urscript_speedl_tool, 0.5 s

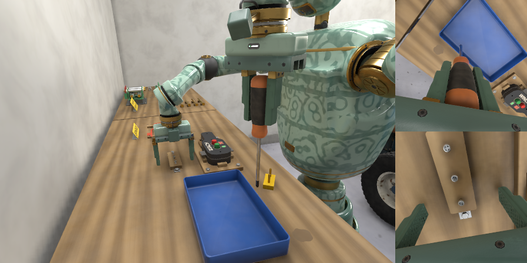R -90 346 670, 1 100 -1, 97 -1 22, 100. L 97 112 358, 1 100 0, -69 0 73, 29. Base. Camera 375, -2 35 93, 100 5 0

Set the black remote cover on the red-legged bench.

speedl(in_tool([0.014, 0.086, -0.120, 0.00, 0.00, 0.00]), a=5) # right
rq_move(23) # right
speedl(in_tool([0.000, 0.000, 0.000, 0.00, 0.00, 0.00]), a=5) # left
rq_move(255) # left
set_base([0.000, 0.000, 0.000])
